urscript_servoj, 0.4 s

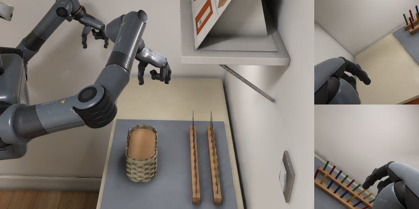R joints 101 46 -63 90 -109 97 -106, 557 10 349, 2 1 -100, 98 -21 1, 47, tips 17 1 123, 27 85 125, 6 44 75, -13 40 67. L joints -12 57 51 133 75 -102 14, 384 469 281, 0 0 -100, -100 0 0, 47, tips 17 -1 123, 27 -85 125, 6 -44 75, -13 -40 67. Torso joints 591. Base. Camera 332 -1339 1134, 14 83 -54, 99 -17 0
servoj([1.7687, 0.8050, -1.1034, 1.5627, -1.8999, 1.6860, -1.8528]) # right
rq_move(131) # right
set_thumb([0.017, 0.001, 0.123]) # right
set_index([0.027, 0.085, 0.125]) # right
set_middle([0.006, 0.044, 0.075]) # right
set_ring([-0.013, 0.040, 0.067]) # right
servoj([-0.2102, 0.9898, 0.8878, 2.3271, 1.3068, -1.7797, 0.2374]) # left
rq_move(131) # left
set_thumb([0.017, -0.001, 0.123]) # left
set_index([0.027, -0.085, 0.125]) # left
set_middle([0.006, -0.044, 0.075]) # left
set_ring([-0.013, -0.040, 0.067]) # left
set_torso([0.591])
set_base([0.000, 0.000, 0.0000])

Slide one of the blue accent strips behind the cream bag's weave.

servoj([1.7018, 0.8079, -1.2157, 1.4196, -2.0436, 1.7010, -1.6330]) # right
rq_move(201) # right
set_thumb([0.017, 0.019, 0.124]) # right
set_index([0.025, 0.066, 0.125]) # right
set_middle([0.006, 0.044, 0.074]) # right
set_ring([-0.013, 0.040, 0.066]) # right
rq_move(201) # left
set_thumb([0.017, -0.019, 0.124]) # left
set_index([0.025, -0.065, 0.125]) # left
set_base([0.000, 0.000, -0.0002])
